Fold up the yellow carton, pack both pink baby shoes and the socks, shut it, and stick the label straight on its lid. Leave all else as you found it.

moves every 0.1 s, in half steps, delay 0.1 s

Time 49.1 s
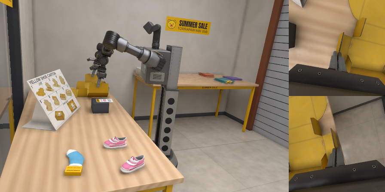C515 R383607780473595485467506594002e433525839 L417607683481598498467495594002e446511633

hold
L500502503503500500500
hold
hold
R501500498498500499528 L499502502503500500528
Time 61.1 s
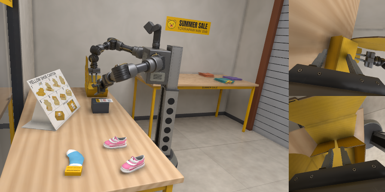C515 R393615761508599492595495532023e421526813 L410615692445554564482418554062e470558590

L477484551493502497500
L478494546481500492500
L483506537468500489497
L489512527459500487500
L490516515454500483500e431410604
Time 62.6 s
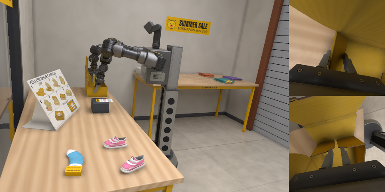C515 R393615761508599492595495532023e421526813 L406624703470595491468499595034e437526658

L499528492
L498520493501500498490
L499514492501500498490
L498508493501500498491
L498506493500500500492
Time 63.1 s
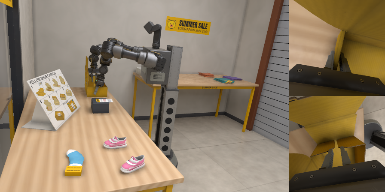C515 R393615761508599492595495532023e421526813 L407627701471595490468500595014e437529659

L497504497500500500493
L496504499500500500494
L496504502500500497495
hold
hold
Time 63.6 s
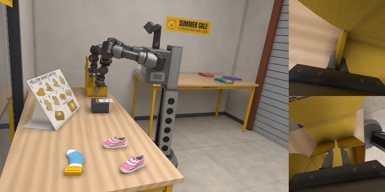C515 R393615761508599492595495532023e421526813 L407627700470595490468500595008e437529658

hold
hold
hold
hold
hold
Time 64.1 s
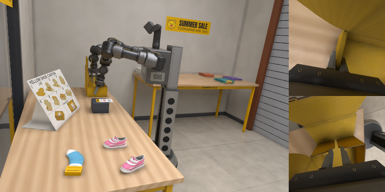C515 R393615761508599492595495532023e421526813 L407627700470595490468500595008e437529658

L496512499501500498508
L497520497
L497528497
L497538497e497518503
L497540497498498499508
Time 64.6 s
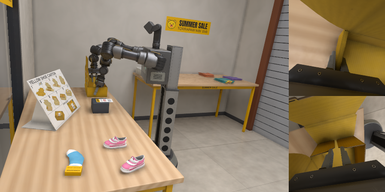C515 R393615761508599492595495532023e421526813 L407628700470595490468500595009e437530657

L495538496
L494534498
hold
hold
R493500505
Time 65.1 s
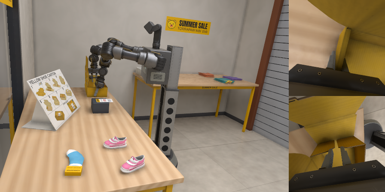C515 R393615761508599492595495532024e421526813 L408630701473596491467500595009e437531658

R491470508500498497538
R486440511497486503500
R483426515496472512500e521442522
R481442518493456518500
R478466518491444524500 L491526495
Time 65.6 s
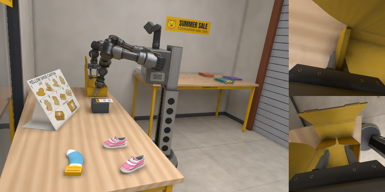C515 R391603764504600491590500544055e424519816 L408630701473596491467500595009e437531658

R476480520490438525500
R476482520491438526500
R478482518491438526500
R479482516490438528500
R481482518489436527500e530496555
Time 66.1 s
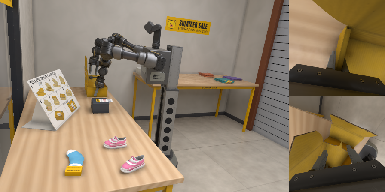C515 R387597768489598481553522582062e429514827 L408631701474596491467500595009e437531658

R481482518490436525500
R480484522489436527500
R477488528484438526500
R472494544478440524500
R469504560472446521500
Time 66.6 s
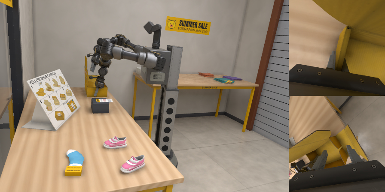C515 R383592774482591462497538592062e437515842 L408631701474596491467500595009e437531658

R464522579467462512500
R464540589463480501500
R465560588462492493500
R470576576466498491500
R479596545475500493500
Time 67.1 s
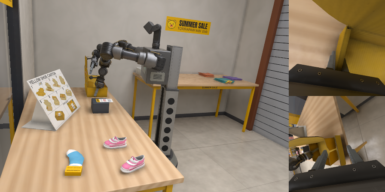C515 R376600794490574434475562574062e444529856 L408631701474596491467500595009e437531658

R490606512484500495500
R502590481488500496500
R506554464
R504524470496502499500
hold
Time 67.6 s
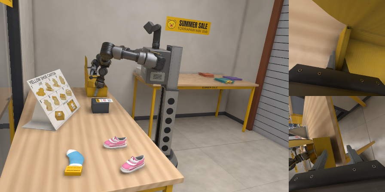C515 R375619794493566425477572566062e442545855 L408631701474596491467500595009e437531658

hold
R496504499501500498500
hold
R496502499
hold
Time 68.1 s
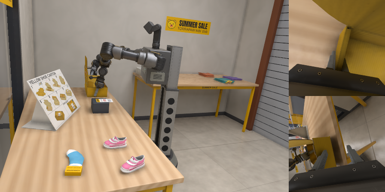C515 R376619793493566425478572566062e442546855 L408631701474596491467500595009e437531658

R500508487498500499500
R509516464e496502499
R517520441494500498500
R520520424490500497500
R522514422485500493500
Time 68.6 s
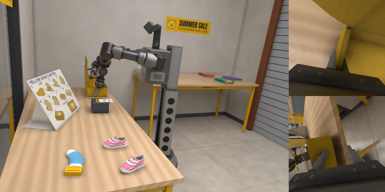C515 R378621785493564423478574564062e441546854 L408631701474596491468500595009e437531658

R520498431482500493500
R517480441484498495500
R513470449488498496500
R512466450
R512468450
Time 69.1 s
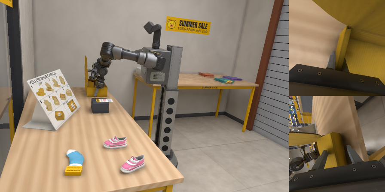C515 R384617770496554416482582554062e441551854 L408631701474596491468500595009e437531658

R512476450503500500500
R512486450509500502500
R510496456519500505500
R506506464531500510500
R505514475540500512497
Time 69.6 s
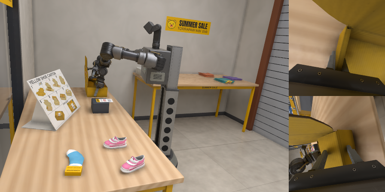C515 R387612759494561421480577561062e439548852 L408631701474596491468500595009e437531658

R500518484546500514497e469446459
R498520490547500515497e466444449
R498520493547498515500
R497522495547498515496
R497524497547500515500
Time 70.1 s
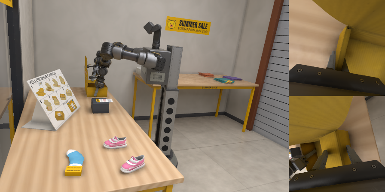C515 R389615756484585449471545584055e432536841 L408631701474596491468500595009e437531658

R494524501547500515495
R495528503546500514500
R493536505541500513495
R493544505534500509500
R493544505523500506488
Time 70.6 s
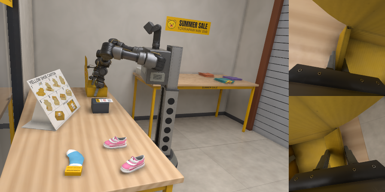C515 R388621756473595483467508594045e424528822 L408631701474596491468500595009e437531658

R494540508
R495532506503500500488e495512491
R494522511
R494514508500500497490
R492508509500500497490
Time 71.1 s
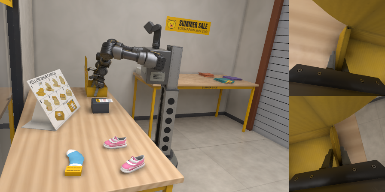C515 R387627759470595490468499595020e421529815 L408631701474596491468500595009e437531658

R494504508500498497491
R493504505498500499492
R496504502500500500494
R494504501501500498494
R496502499501500498495
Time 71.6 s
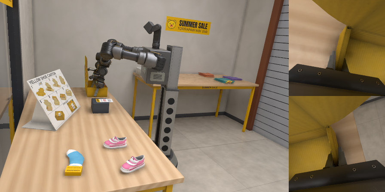C515 R387627760470595490468500595009e422530817 L408631701474596491468500595009e437531658

hold
hold
hold
hold
R494504498
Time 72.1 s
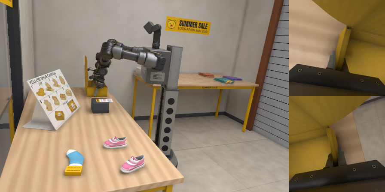C515 R387627760470595491468500595008e422530817 L408631701474596491468500595009e437531658

R493506497
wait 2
R493514499498500499508
R494522501
R493532502
R493540502
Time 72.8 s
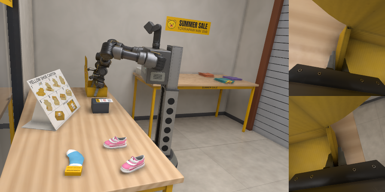C515 R387627760470595490468500595009e422530817 L408631701474596491467500594009e437531658

R494540501501500498508
R494540501
R494538501
hold
R492532501
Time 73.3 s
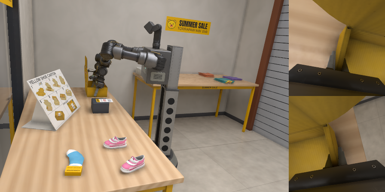C515 R387630760472596491469500595010e421532816 L408631701474596491467500595009e437531658

hold
hold
hold
R493512499499500502506 L494506498497500503506
R493492499500500500500 L498486499500500500500
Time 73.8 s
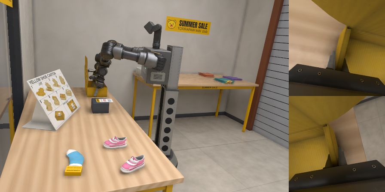C515 R387631760472596491469500595009e421532816 L408631701474596491467500595009e437531658

R494464495500502500500 L498460496500502500500
R503440490502506501500 L500436487500504500500
R519426477502512501500e505442478 L500424472502512501500
R529428464502518501500 L497426456502516501500
R529430454502520501500 L493430445500520500500
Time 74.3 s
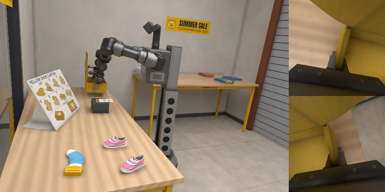C515 R388619757472596492473500596009e422525815 L407618697473596492472500596009e438523653

R529434454501520498500 L490434446501520498500
R527442460501516498500 L492440452501516498500
R524454470502512501500 L495452465501512498500
R514476483502508501500 L498472480
Le506488492
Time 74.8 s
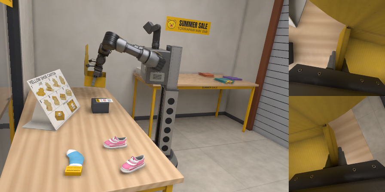C515 R395604747471596496486500599009e423513805 L405604685472596496485500599009e445512638

R499502502 L499500502500500500500
L499500502
L502498501502500501500
R501500498 L501498498
hold
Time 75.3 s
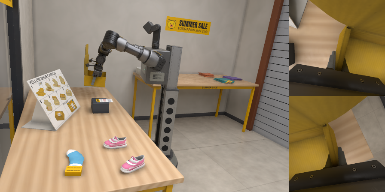C515 R395604747471596496486500599009e423513804 L405603685472596495485500599009e445510638

B499500502
L502500501503500500500 B497500509
B493500518
B488500528
R503500497 L503498497 B484499537
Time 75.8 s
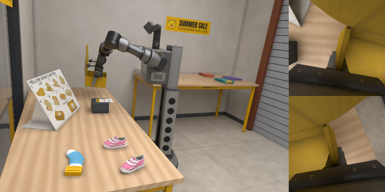C515 R396604742472596495483500598009e423513801 L409604681473596495482500598009e449510635

B481499546
R501500498 L503498497 B479499553
B476499559
R500500500 B473498566
B470498572
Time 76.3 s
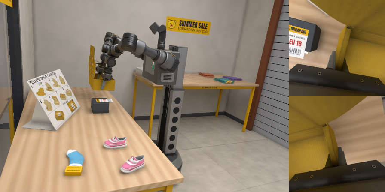C515 R408604716473596490464500593009e422513782 L432604659474596490463500593009e478510623

R503498500 L506496499 B469498574
B468498576
R499502502 B467497580
B467497579
B467497579
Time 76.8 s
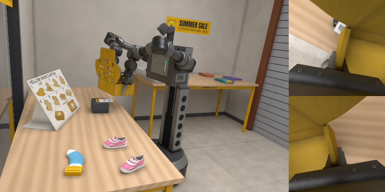C515 R434604683477596482438500578009e428513751 L474604635479596482437500578009e527510615

L502496501502500501500 B468498575
B469498573
L497498503 B471498571
B473498566
B475498560
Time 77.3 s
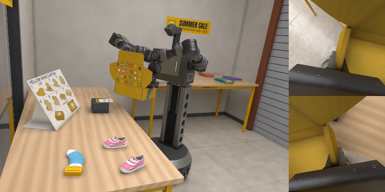C515 R468604661483596476418500558009e443513723 L520604626484596477418500557009e577510622

L499498502 B478498552
R496502502 B481498546
B485499537
R496502502 L496498502 B488499528
B492499520
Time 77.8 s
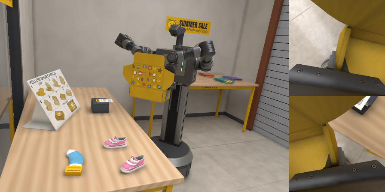C515 R491604652488596474409500542009e457513707 L549604627489596475409500541009e609510634

B496499512
R496502502 L497498500 B501499506
B507499510
R496502499 B514499520
R501502496 B522500531
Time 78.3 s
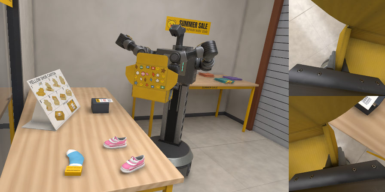C515 R495604649489596473408500539009e460513703 L553603626490596474408500538009e614510636

R502502494 L504502495 B530500542
B537501551
R501504496 B543502559
L501500498 B548503566
L503500500 B553504571
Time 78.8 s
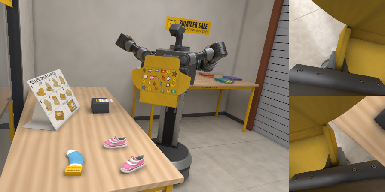C515 R509604617493596472403500523009e465513670 L570604604494596473403500522009e627510626

B557504576
R504500498 B561505579
B564506582
B566506584
L503498500 B566506582
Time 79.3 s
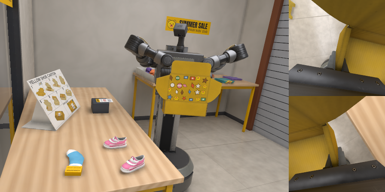C515 R545604570502596471400500494009e487513610 L608604576502596472400500493009e655510612

B565506580
B564506578
B563506576
L500498503500500503500 B559505571
R500500500 B556505566
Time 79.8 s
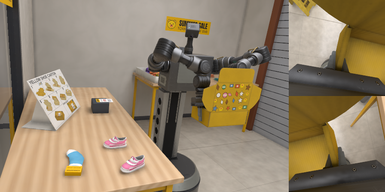C515 R597604534510596473406500465009e530513553 L655604557510596474407500464009e689510607

L497496503 B552504561
B545504553
B539503545
R495498503 B533503538
L496496502 B526502529
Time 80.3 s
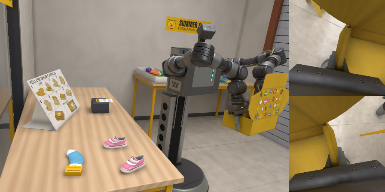C515 R640604518516596476416500445009e572513521 L691604553515596477417500444009e715510610

B519502520
L494496501 B512502511
R494498501
B501501497
R494498501 B501501494
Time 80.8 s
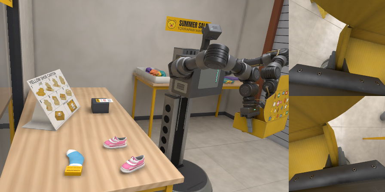C515 R651604514517596477419500441009e587513512 L700604552516596478420500440009e723510610

L500498500499500502500 B504501488
L501500498 B506501481
B508501473
L497498497 B509501466
R496500499 B510501460
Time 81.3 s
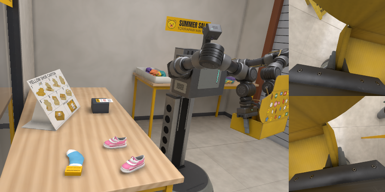C515 R644604509515596476416500446009e581513511 L696604544515596477416500445009e722510602

B512501455
R498502499 B514501449
B515500442
R497502497 L498500499 B516500436
B518500432
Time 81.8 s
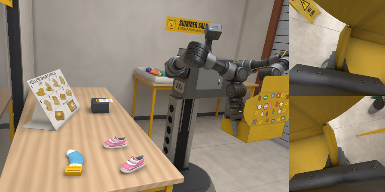C515 R623604497511596473408500461009e562513509 L680604523511596475408500460009e716510577

B519500428
L500498500 B520499423
B521499419
L497498500499500502500 B522499416
B523499413
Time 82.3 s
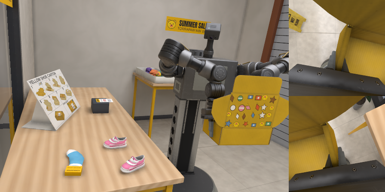C515 R589604487504596472401500486009e534513514 L651604497504596473401500485009e700510542

R497500500 B524498410
B524498407
L497498500 B524498406
B525498406
B525497406
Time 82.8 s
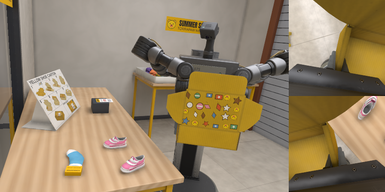C515 R546604486495596471401500517009e502513528 L608604477496596473401500516009e669510505

B525497405
B525497407
B526497409
B525497411
B525497411
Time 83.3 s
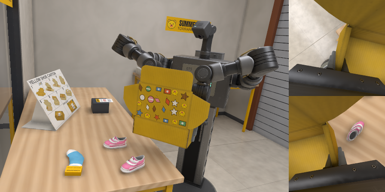C515 R502604500486596475412500548009e475513554 L558604472487596475412500547009e624510478

B524497413
B523497419
B522497421
L502496501 B521497426
B521497429
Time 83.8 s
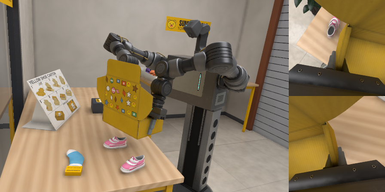C515 R467604526479596480431500573009e458513586 L511604482480596481430500572009e576510467

B520498434
B518498439
R503500500 L503498500 B517498441
B516498445
B515498451
